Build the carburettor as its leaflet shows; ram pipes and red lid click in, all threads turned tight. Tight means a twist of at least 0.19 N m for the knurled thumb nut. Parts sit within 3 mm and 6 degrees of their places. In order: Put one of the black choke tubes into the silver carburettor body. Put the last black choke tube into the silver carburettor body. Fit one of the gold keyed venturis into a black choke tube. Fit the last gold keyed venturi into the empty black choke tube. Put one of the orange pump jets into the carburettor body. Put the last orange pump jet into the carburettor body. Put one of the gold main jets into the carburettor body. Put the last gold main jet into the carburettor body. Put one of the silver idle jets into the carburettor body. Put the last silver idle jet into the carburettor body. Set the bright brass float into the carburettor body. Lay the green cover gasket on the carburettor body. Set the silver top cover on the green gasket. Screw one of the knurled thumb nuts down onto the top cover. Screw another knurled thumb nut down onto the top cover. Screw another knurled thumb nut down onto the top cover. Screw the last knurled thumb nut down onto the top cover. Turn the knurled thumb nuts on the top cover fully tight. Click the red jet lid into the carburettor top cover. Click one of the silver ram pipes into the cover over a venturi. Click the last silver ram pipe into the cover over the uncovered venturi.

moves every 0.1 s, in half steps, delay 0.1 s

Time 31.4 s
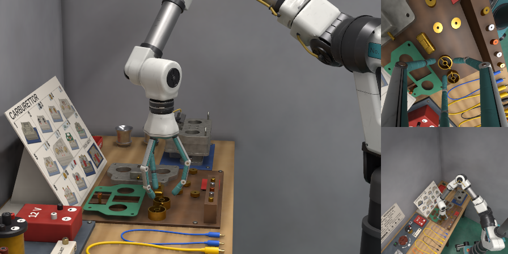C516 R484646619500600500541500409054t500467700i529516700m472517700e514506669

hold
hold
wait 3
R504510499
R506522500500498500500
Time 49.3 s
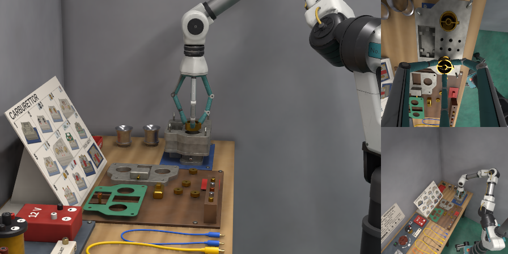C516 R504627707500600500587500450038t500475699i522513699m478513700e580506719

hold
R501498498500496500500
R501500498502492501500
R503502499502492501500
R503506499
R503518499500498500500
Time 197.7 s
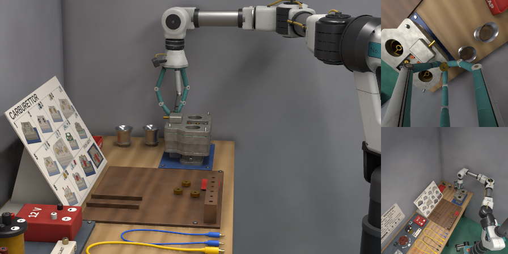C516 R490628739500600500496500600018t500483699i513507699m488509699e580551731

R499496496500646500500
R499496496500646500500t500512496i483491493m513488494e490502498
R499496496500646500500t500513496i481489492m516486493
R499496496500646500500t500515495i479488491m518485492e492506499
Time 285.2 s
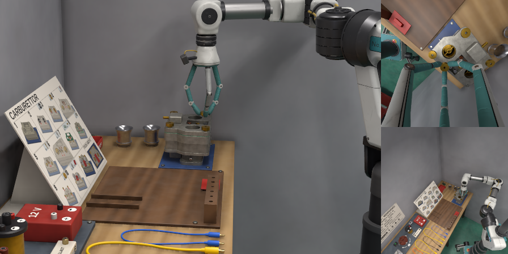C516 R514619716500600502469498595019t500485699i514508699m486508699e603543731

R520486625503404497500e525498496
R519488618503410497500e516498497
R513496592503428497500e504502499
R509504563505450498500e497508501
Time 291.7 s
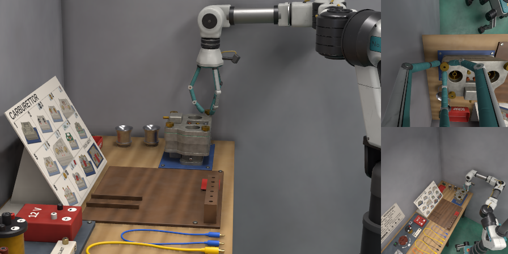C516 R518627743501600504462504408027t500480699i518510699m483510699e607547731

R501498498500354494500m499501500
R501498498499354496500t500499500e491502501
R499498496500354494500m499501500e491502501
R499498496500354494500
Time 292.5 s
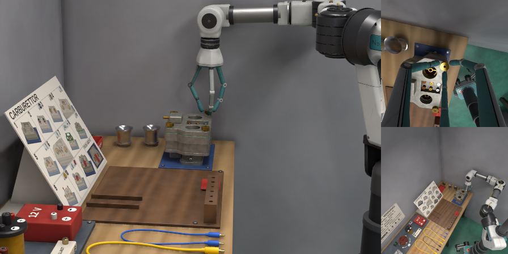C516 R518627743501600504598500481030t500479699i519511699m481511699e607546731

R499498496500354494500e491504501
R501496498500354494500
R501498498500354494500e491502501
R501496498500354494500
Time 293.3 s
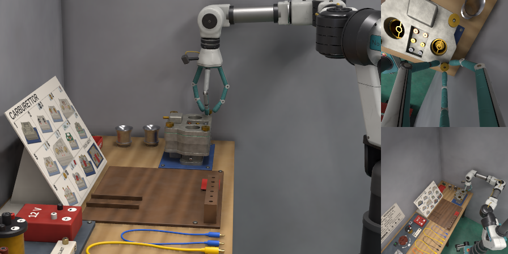C516 R518627743500600504498496600030t500479699i519511699m481511699e607545731

R499498497500354494500t500502500i498499500m501499500e491504501
R501498496501354492500t500504500i496498500m503498500
R501502496501362492500e493508502
R499502497499402496500t500504500i496498500m503498500
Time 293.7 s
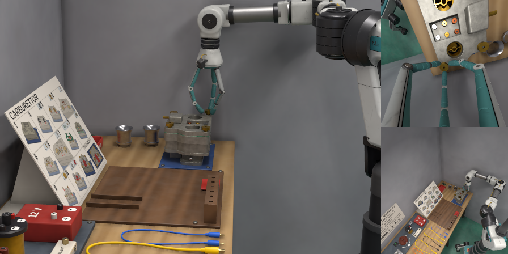C516 R518627743501600505422497562024t500482699i515509699m483510699e607545731

R499500497t500499500i496498500m504498500
Ri496498500m499500500
Rt500502500i499499500m501500500
Rt500507498i493496497m507496497
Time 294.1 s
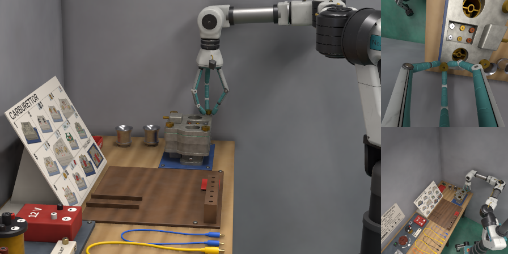C516 R517627743500600504410498544021t500482700i513508700m484509699e607546731

Rt500510497i489494495m512493496
Rt500508497i491495496m509495497
R501498498t500508498i490493496m509494497
R503498499m509494497
Rt500509497
Rm510494496
Rt500510497i488492495m511493496
Rt500511497i487491495m512492496
Ri485490494m513491495
R501498498502526501500
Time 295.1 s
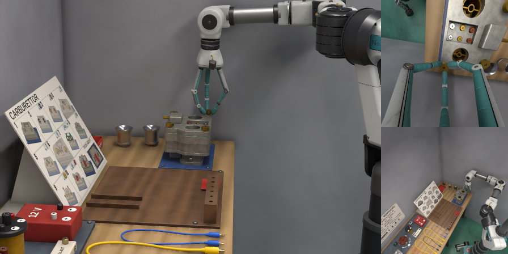C516 R517627743500600504410498544018t500484699i512508699m487509699e607546731

R501498498501572503500
R501498498501616504500e491502501
R501498498500638506500e491506501
R501498498502644507500e491512501
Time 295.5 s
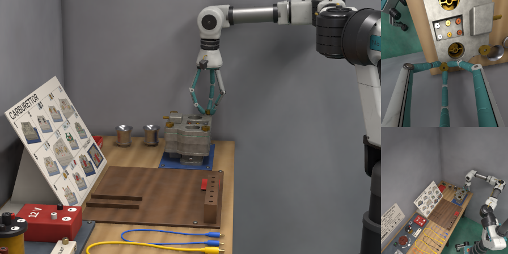C516 R517627743501600505448496585018t500484699i512507699m487509699e606545731

R501498498502646507500
R501498496501646509500e497510501
R501498496501646509500t500512496i485492494m512489495
R501498496501646509500e497508501
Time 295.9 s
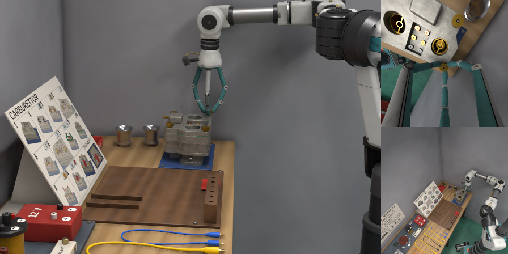C516 R518627743500600505533495594018t500484699i512507699m487509699e607546731

R501498496500646506500
R499498496500648506500e491506501
R499498496500648506500e491506501
R499498496502646507500e493512502
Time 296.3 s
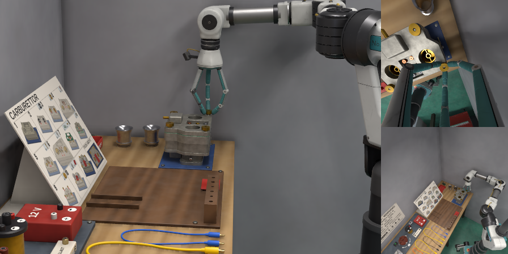C516 R518627743501600505594498533018t500484698i512508699m487509699e607546731

R499498496501646509500
R499498496501646509500e493508502
R499498496502646507500
R499498497502646507500e491510501
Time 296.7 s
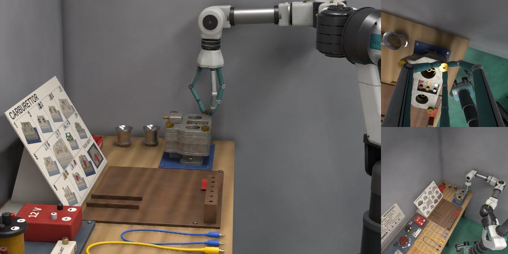C516 R518628743500600505586502448018t500484699i512507699m487509698e607547731

R497498497502646507500i484491494m511489496
R499498497501646509500e491512501
R499498497501646509500i485492494m511488495
R499498497500646506500e493512502
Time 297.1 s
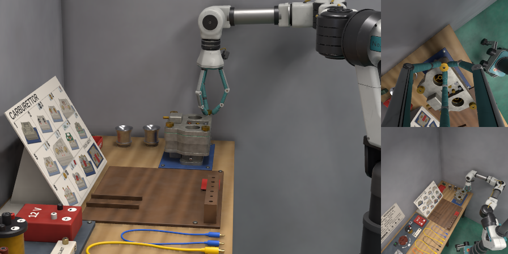C516 R518627743500600505514505401018t500484699i512508699m487509699e607548731

R498498499500648506500
R498498499500648506500e487512502
R498498499502646507500
R498498499502646507500e491512501
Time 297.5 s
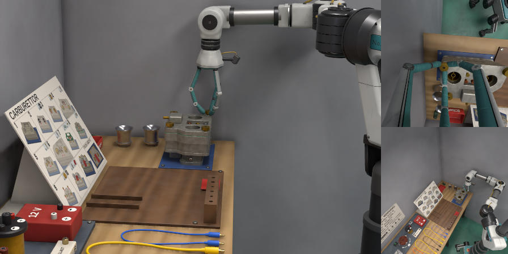C516 R518628742500600504432503427018t500484699i512508699m487509699e607549731

R498498499502646507500
R500498500500620506500t500506499i492495498m506494498e493510502
R500496500501572503500t500501500i500501500m500501500
R501494498500504500500t500499500i501501500m499501500
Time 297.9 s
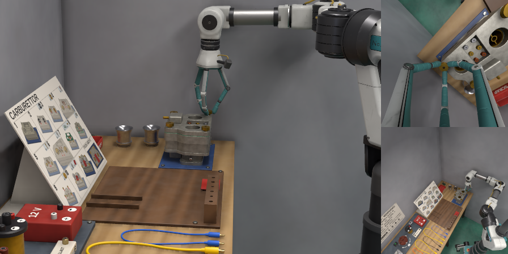C516 R517627743500600505400501491020t500483699i513508699m487509699e607549731

R501492498501434496500t500499500i501501500m498500500e491500501
R501492498500386494500t500498500i501501500m498500500e496498501
R501494498500362494500t500498500i501500500m498501500e496500501
R501496498500356494500t500498499i501500499
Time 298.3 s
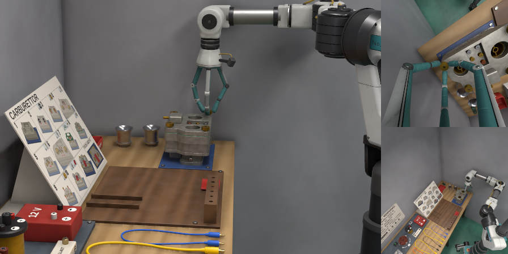C516 R518627743501600505419503442025t500480699i515510700m484510699e607549731

R501498496500354494500t500500499e496498501
R501498496501352492500
R501498496501352492500t500501500e491502501
R501498498501354492500i501500500m499500500
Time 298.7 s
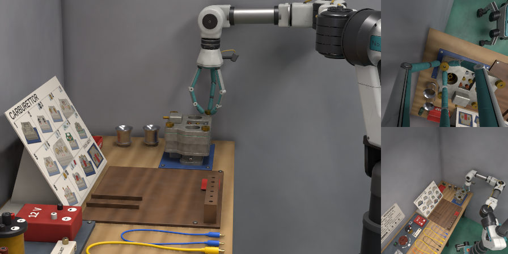C516 R518627743500600505495505400026t500480698i516510699m484511699e607547731

R499498497500354494500t500499501i502501501e491502501
R499496497500354494500t500498501i503501501m498500501e491500501
R499496496500354494500
R501498496501354492500m499500500e493502502
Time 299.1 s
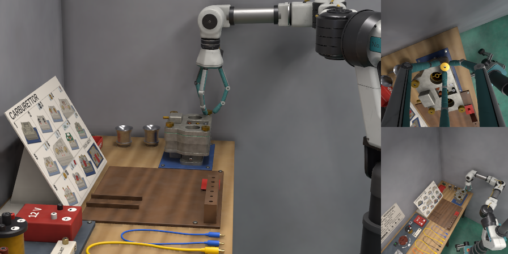C516 R517627743500600505574503433030t500479699i518511700m482511700e607547731

R501498496501354492500
R501498498501354492500e493504502
R501498498499354491500
R501498498498354493500e491504501
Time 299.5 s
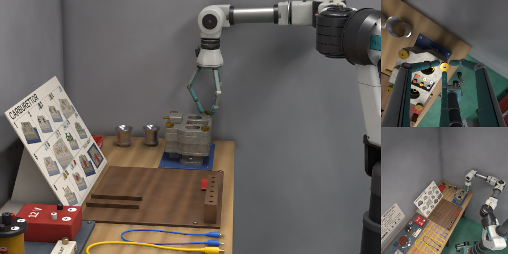C516 R518627743501600505599499515030t500479699i519511700m482511699e607546731

R499498497498354493500
R499498497500354494500e496504501
R501498498500354494500
R501498496500354494500e491504501
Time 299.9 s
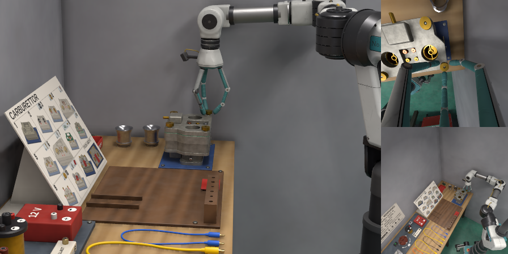C516 R518627743500600505551496586030t500479699i519511700m482511699e607546731

R501498498501354492500e493506502
R501498498501352492500
R499498497501352492500e493506502
R499500496498354493500t500504500i496497500m504498500
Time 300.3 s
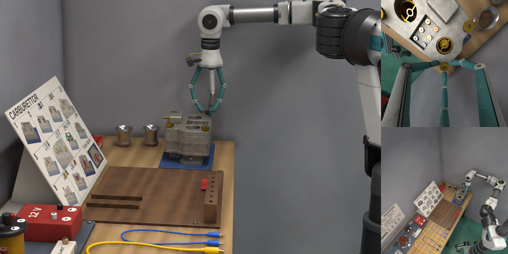C516 R518627743500600505465495593030t500479699i519511700m482511699e607545731

R499500496498354493500e491504501
R501502498500380494500t500505500i495497500
R501500498501428496500t500505500i495498500m504498500
R501498498501470498500t500499500i499500500m504498500
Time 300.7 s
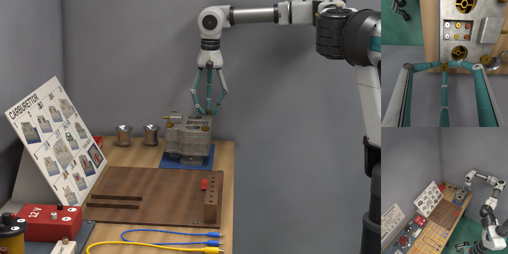C516 R518628743500600505411498546021t500483700i514509700m485509699e607545731

R501498498t500501500i498498499m501499500
Rt500506498i493494497m506496498
Rt500512496i487491494m511494495
R501498496500528500500t500513496i485490494m513493495e489510502
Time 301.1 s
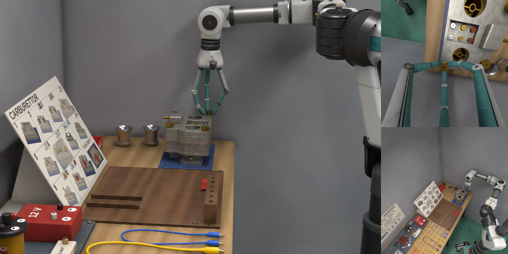C516 R518628743500600505410498543019t500483699i514509699m486508699e607545731

R501498498501574504500
R501498498500616506500t500509497i489491496m510494496e493510502
R499498497502638507500i489492496m508493496
R499498497500646506500e489506502
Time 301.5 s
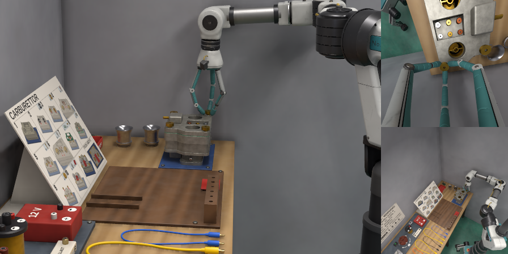C516 R518628743500600505447496585019t500484699i514508699m488509699e607546731

R499498497500646506500i488493496m507492497e491506501
R499496497501646509500e491508501
R499496497501646509500e491508501
R499498497502648507500e493508502
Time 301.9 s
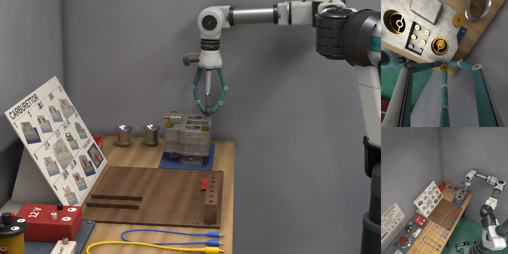C516 R518628743501600505533495594019t500483699i513508699m487508699e607546731

R499498497501648509500m510492496
R499498497502646507500t500511497i487491495m511491496e493508502
R499498497501646509500t500512497i486490494m513490495
R499498497499646508500t500513496i485490493m513490494e491510501
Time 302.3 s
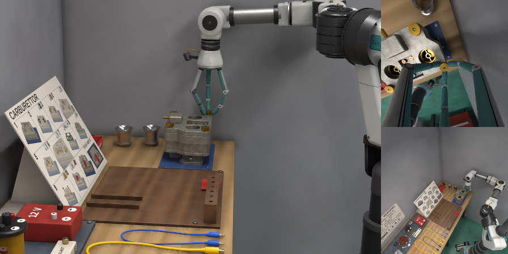C516 R518628743501600505594498534018t500484699i513508699m487508699e607547731

R498498499501646509500t500512496
R498498499502646507500m513489494e491510501
R498496499502646507500
R498496499500648506500e493510502
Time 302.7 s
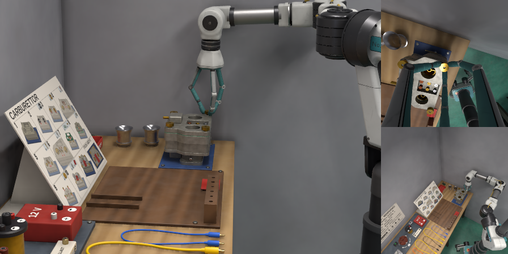C516 R518628743500600505586502449018t500484699i513509699m487509698e607547731

R500496500500648506500
R500498500502648507500e493510502
R501498498502646507500
R501496498502646507500e496512501
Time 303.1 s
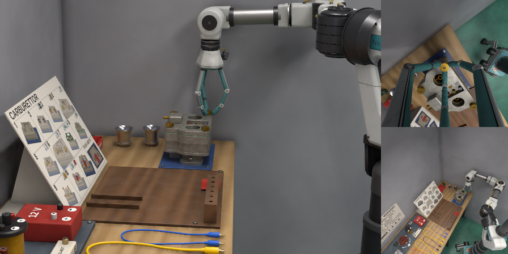C516 R518628743501600505514504401018t500484699i513509699m487509698e607548731

R500496500502646507500
R500496500502646507500e491510501
R501496498502648507500
R501498498502648507500i485489494m511488495e496514501
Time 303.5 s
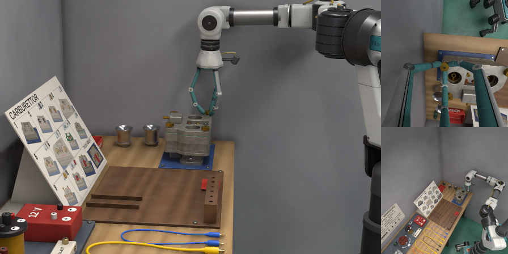C516 R518628743501600505432504427018t500484699i513508699m488509698e607549731

R501496498502648507500
R501496498500620506500t500506499i492494498m506494498
R501494498501572504500t500501500i500501500m500501500
R501494498500502500500t500499500i501501500m499501500e496508501
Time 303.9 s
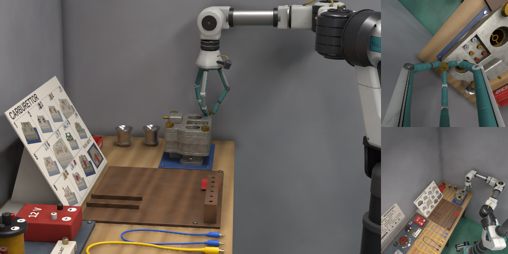C516 R518628743500600505400501492020t500483700i514508700m487509699e607550731

R501492498501434496500i501501500e491504501
R501492496500384494500t500498499i501501499m498500499e493498502
R501494496500362494500t500497500i502501500m498501500e493492502
R501496496498356493500t500498500e493494502
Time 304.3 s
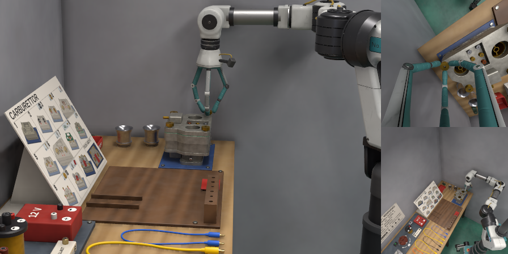C516 R518627743500600505419503442025t500481699i516510699m485510698e607549731

R501500498498354493500i501500500m499501500e491500501
R499498497501354492500
R499498497500352494500t500499500i501500500m498500500e491500501
R499496496500354494500m498500501
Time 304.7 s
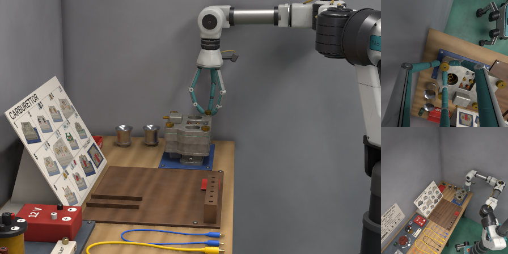C516 R518627743500600505494505400027t500479699i517511699m484511698e607548731

R501498496500354494500m498500501e491502501
R501498498501354492500i501500500
R501498498501354492500m499500500e491500501
R499496497500354494500e493504502
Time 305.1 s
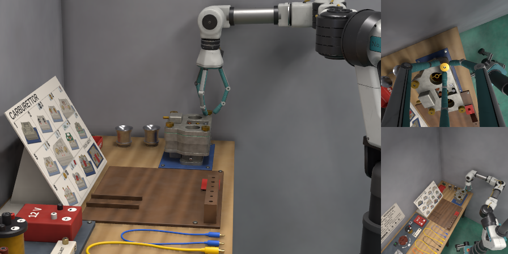C516 R518627743501600505574503432030t500479699i518511699m482511699e607547731

R501498496500354494500
R501498496500354494500e491500501
R501498496501354492500e491500501
R499498497500354494500
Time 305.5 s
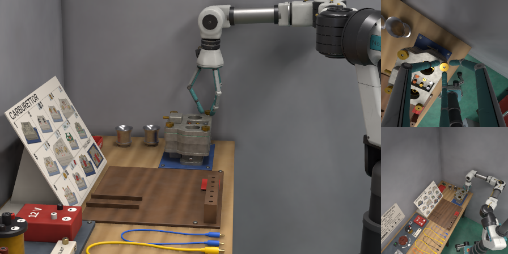C516 R518627743500600505599499514030t500479699i519511699m481511699e607547731

R499496497498352493500e493502502
R501498498498354493500
R501498498501354492500e493504502
R499500497501354492500
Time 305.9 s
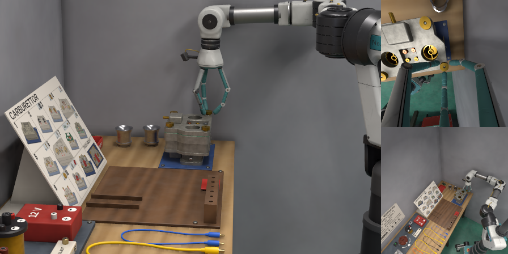C516 R518627743500600505551496586030t500479699i519511699m481511699e607546731

R499498496500354494500e491504501
R501498498498354493500e491504501
R501496498500354494500
R501498498501352492500t500504500i496498500m504498500e491504501
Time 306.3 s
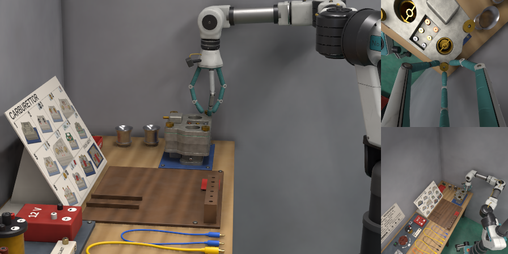C516 R518627743500600505466496594030t500479699i519511699m481511699e607546731

R501500496501352492500
R499502496500380494500t500504500i496498500m504498500
R499500497499428496500t500504500i496498500m504498500
R501500498t500499500i500499500m504498500e493506502
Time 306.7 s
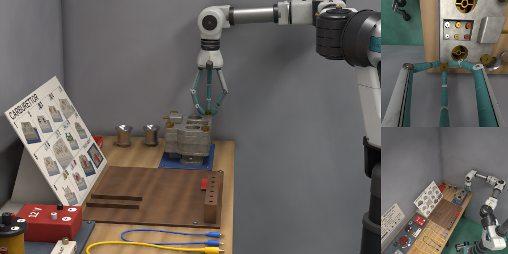C516 R518628743500600505411498546022t500482700i515509700m485509699e607545731

Rt500501500i499499500m501500500e493508502
Rt500506498i493495497m506496497
R501498498500500500500t500511497i488493496m510494496
Rt500510497
Rt500509497
